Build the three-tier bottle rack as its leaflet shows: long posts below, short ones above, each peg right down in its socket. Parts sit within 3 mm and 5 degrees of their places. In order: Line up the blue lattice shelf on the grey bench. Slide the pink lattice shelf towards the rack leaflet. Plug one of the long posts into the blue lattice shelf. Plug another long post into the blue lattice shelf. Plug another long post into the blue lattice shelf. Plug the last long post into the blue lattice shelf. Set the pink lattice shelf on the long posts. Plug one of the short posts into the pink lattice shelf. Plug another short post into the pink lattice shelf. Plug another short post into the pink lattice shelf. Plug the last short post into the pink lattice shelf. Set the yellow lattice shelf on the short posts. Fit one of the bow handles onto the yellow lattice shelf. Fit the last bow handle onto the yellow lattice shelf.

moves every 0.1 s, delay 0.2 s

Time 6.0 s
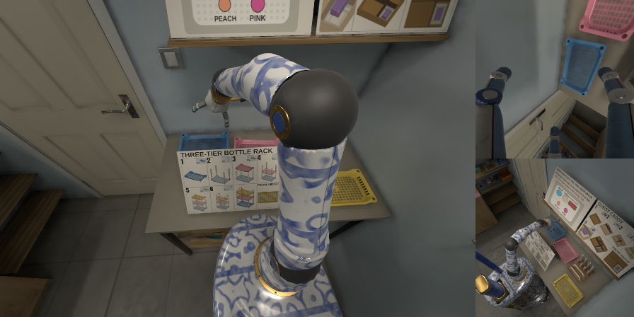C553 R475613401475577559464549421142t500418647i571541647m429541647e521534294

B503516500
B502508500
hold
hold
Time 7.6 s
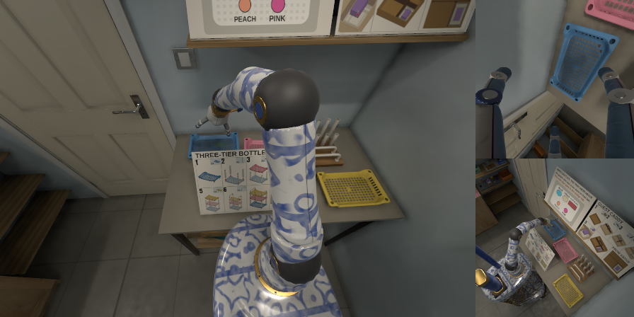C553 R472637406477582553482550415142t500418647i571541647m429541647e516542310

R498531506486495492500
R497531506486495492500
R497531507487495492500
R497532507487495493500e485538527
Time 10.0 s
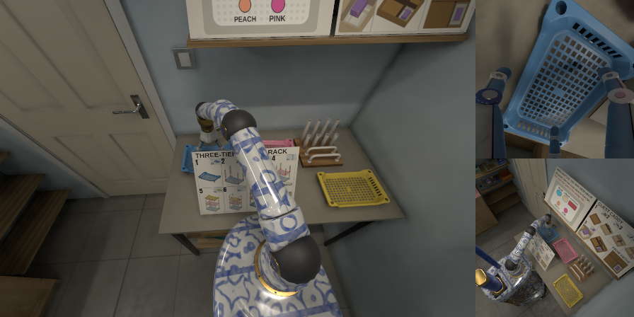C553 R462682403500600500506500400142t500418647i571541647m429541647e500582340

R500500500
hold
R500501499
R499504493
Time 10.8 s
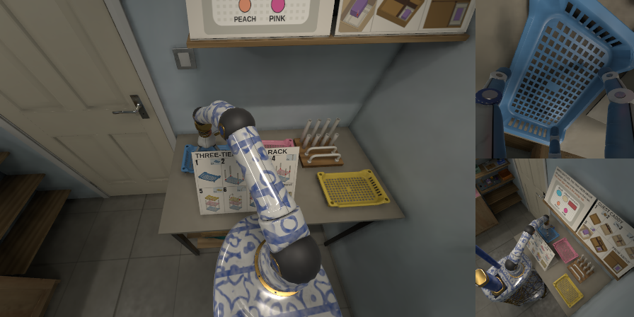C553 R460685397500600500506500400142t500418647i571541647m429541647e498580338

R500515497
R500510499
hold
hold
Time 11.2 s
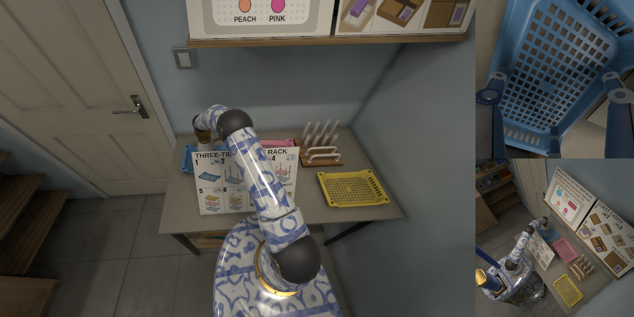C553 R459691394500600500506500400142t500418647i571541647m429541647e497581338

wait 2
R500501500
R500503500
R500504500500500501500
R501505500
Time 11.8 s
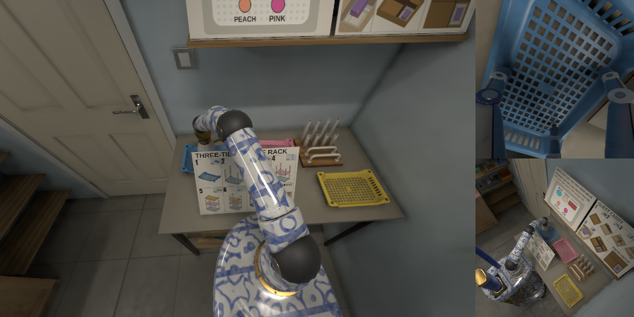C553 R459692394500600500506500400142t500418647i571541647m429541647e497582338

R501506500
R500500500
hold
R500500500
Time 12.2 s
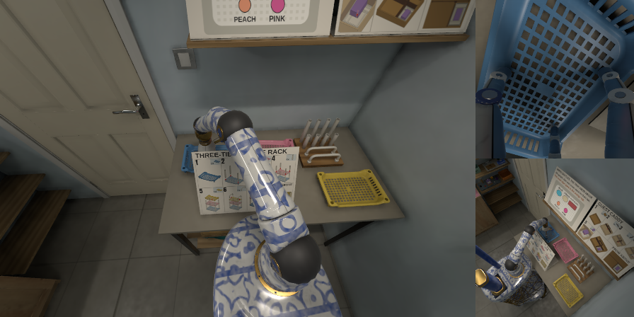C553 R459694394499600501506501400142t500418647i571541647m429541647e497582339

hold
hold
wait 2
R498501499
R495501497499499499500
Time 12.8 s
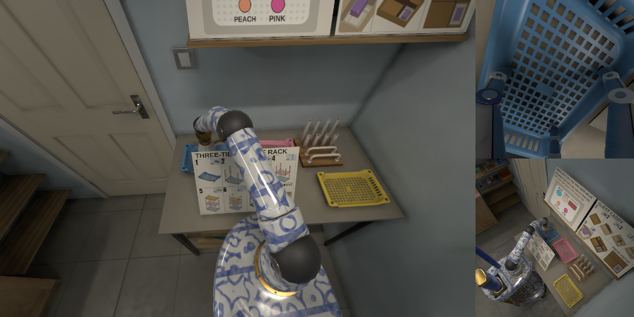C553 R459693394499600500506500400142t500418646i571541647m429541647e497582339

R493501496
R493501497
R496501498t500502501
R498501499
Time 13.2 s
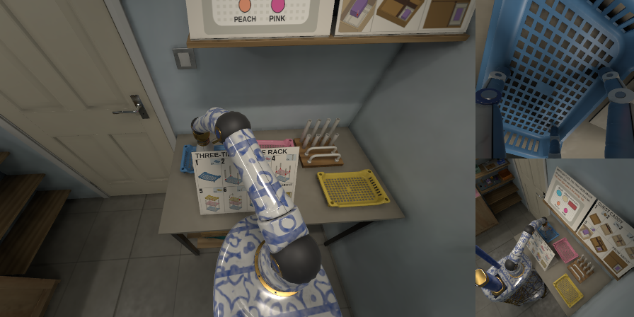C553 R457693393500600500507500400142t500417646i571541646m429541647e496583338

hold
hold
R499495499t500503501
R499488499
R500482500t500501500
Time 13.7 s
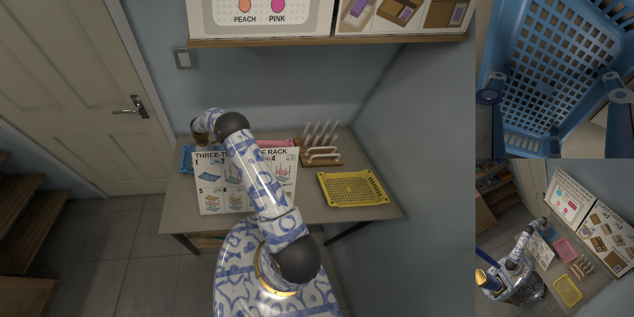C553 R457693392500600500507500400142t500417646i571541647m429541647e495583338

R500479500t500499500
R500481500
R500485500
R500492500
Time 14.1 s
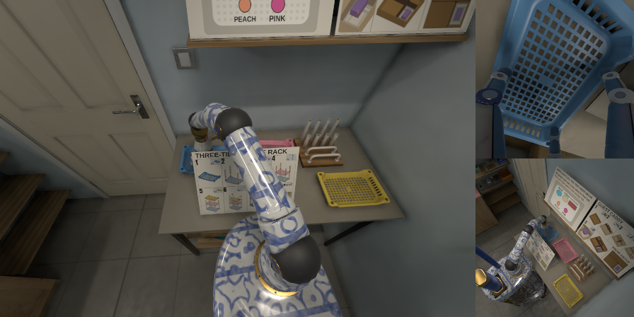C553 R456686392500600500507500400142t500419647i571541647m429541647e497579336

R500497500
hold
hold
R501500500
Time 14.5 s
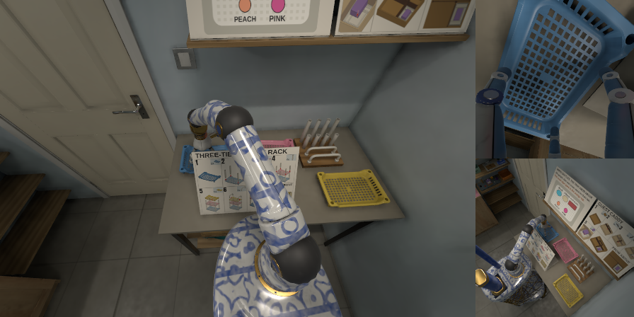C553 R456682392500600500507500400142t500418647i571541647m429541647e497577336

R502499501500502500500
R506497503500507500500
R511495507501513500500
R517493510501520500500
R523490513501527500500e514493502
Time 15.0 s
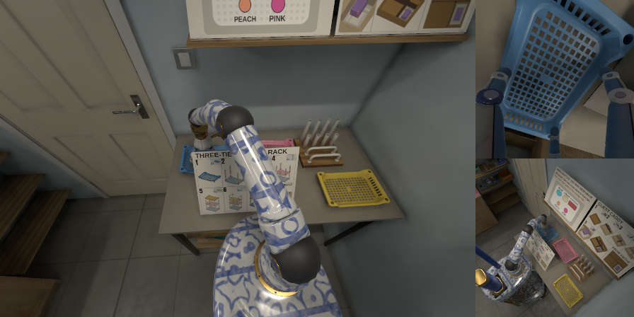C553 R458682393500600500502500400142t500418647i571541647m429541647e498576336

R529487515501534500500e518491502
R534485517502539501500e519490502
R539484517502544501500e521489501
R544482517501549501500e523488500
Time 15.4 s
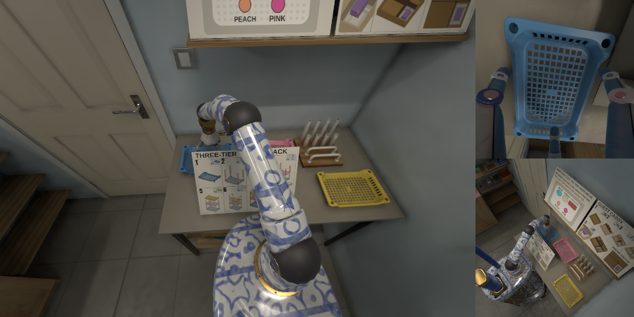C553 R467678398500600501463501407142t500418647i571541647m429541647e503573336

R548481517501552502500e523488500
R550481515502554502500e524487498
R552480513502556502500e525486496
R552479511502556503500e524487495
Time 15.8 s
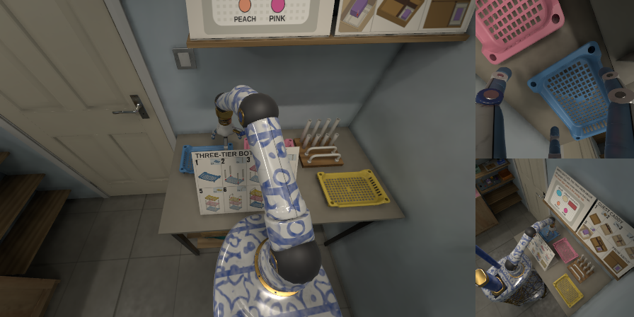C553 R486670406499600504410501456142t500418647i571541647m429541647e513568336

R553480508502556503500e524487494
R552481506502554503500e522488494
R550482504501552503500e520489493
R546483501501548504500e519490492
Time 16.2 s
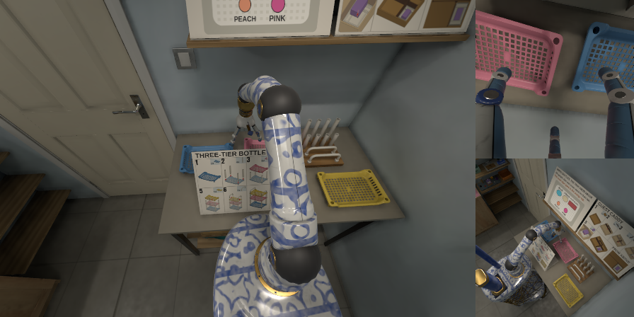C553 R509661411499600509408496539142t500418647i571541647m429541647e524561334

R541484499502544504500e517490491
R536486498502538503500e514492492
R531489498501532503500e512494494
R525491498501526502500e509495495
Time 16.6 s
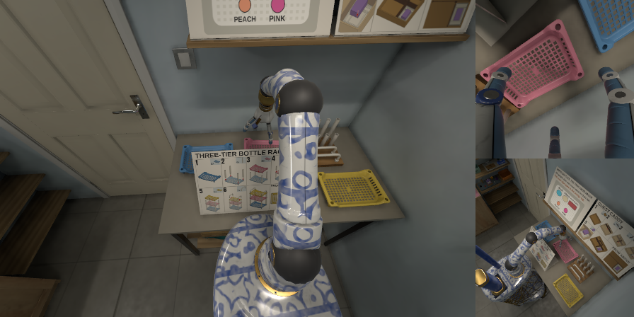C553 R530654412500599512459489590142t500418647i571541647m429541647e532557330

R518493498501519502500e506496496
R511496498501512501500e504497497
R505498499500505500500
hold
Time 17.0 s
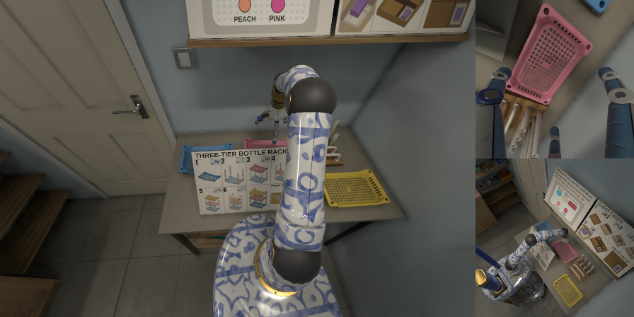C553 R541649412501599514499486599142t500418647i571541647m429541647e536554328

hold
R499510500
R500521500
R500532500
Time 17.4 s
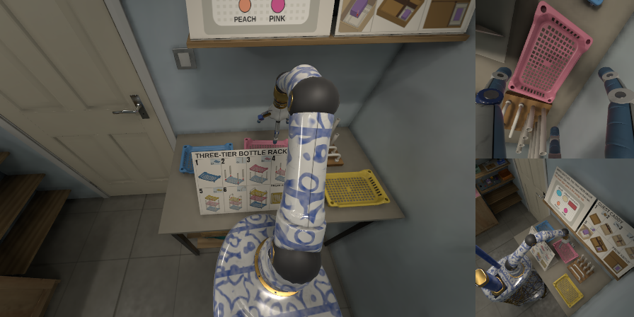C553 R543649411501599514503486599142t500418647i571541647m429541647e537554327

R500539500
R500540502499500500500
R500538503498500500500
R500534506495500501500
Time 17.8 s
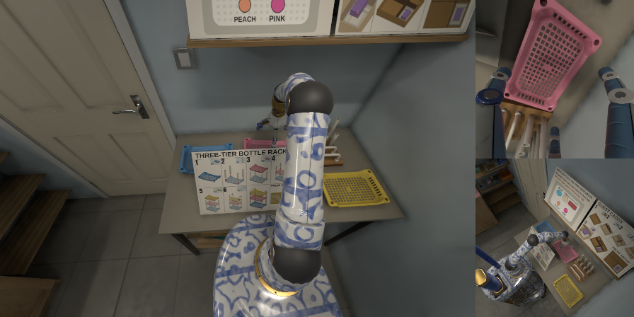C553 R543660411501599514503486599142t500418647i571541647m429541647e537559332

R500528508493500501500
R501524508493500500500
R501519506494500500500
R500510503
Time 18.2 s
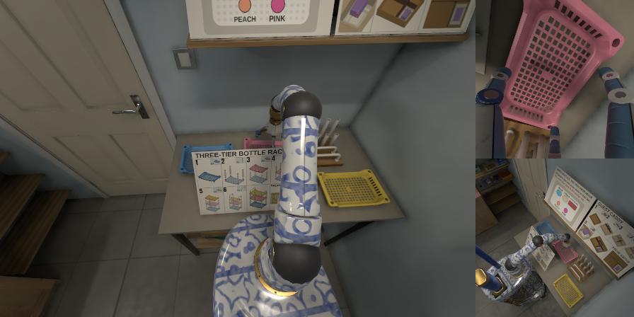C553 R543677413500600506503494600142t500418647i571541647m429541647e538571340

R500503501
R500500500500500500500
hold
hold
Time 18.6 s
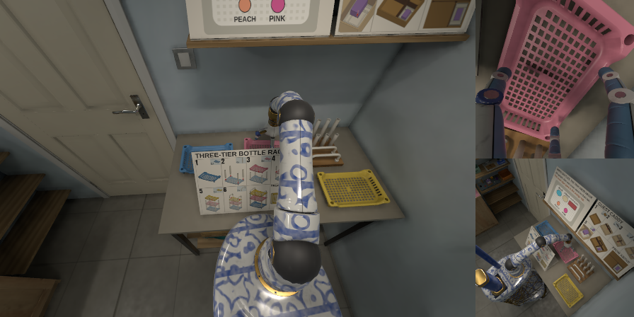C553 R543683415500600500503500600142t500418647i571541647m429541647e538578344

R501505499
R501511497500499501500
R501514497
R501514498
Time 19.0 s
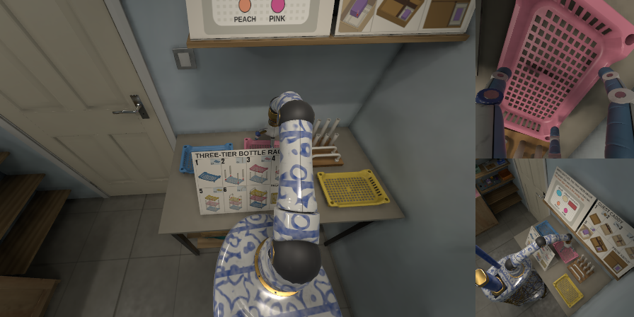C553 R543684415500600500503500600142t500418647i571541647m429541647e538579345

R500514499
R500512500
R500506500501500500500
R500502500
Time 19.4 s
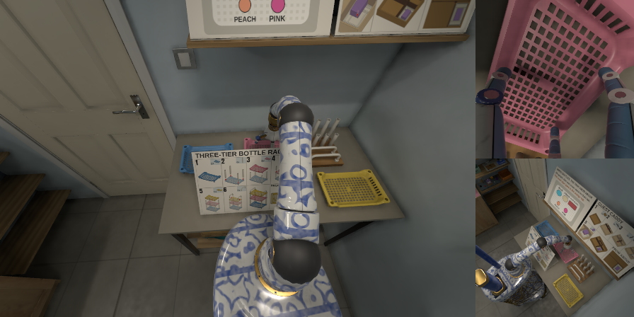C553 R543690414499600500502500600142t500418647i571541647m429541647e539582346

hold
hold
R500501500
R500503500
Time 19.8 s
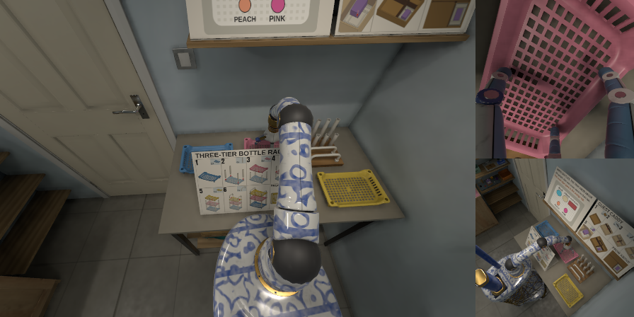C553 R543692414499600500502500600142t500418647i571541647m429541647e539583346

R500505499499500499500
R500505499
R500500500500500500500
hold
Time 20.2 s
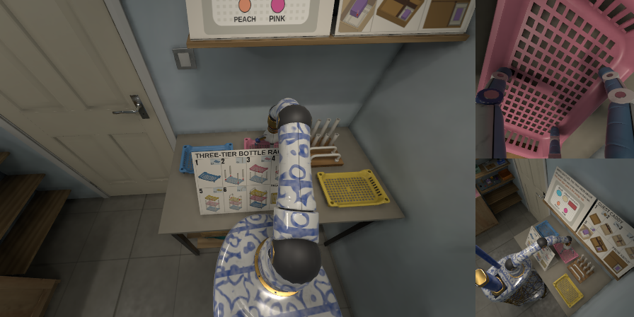C553 R543693414500600500502500600142t500418647i571541646m429541646e539584347

hold
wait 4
R497500498
R492500494500501500500
R486501491500503500500m501499501
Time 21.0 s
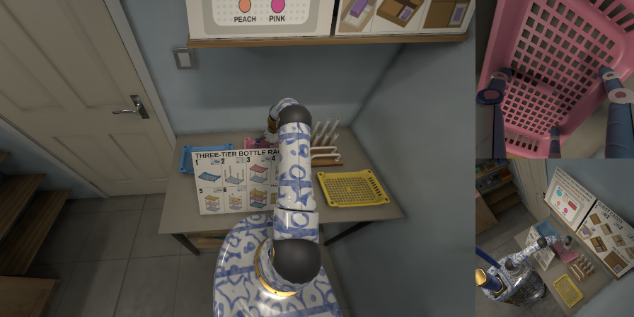C553 R543693414500600500502500600142t500418647i571541646m429541646e539584347

R482501489500504500500
R482501489500503500500t500500499m502499501
R485501490500502500500
R491501494
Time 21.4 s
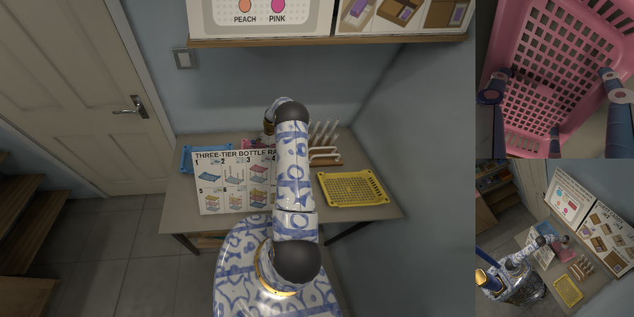C553 R537693410500600500507500600142t500418647i571541647m428541647e535580345

hold
Rt500499500
Rm503499500
hold
Rm503499501
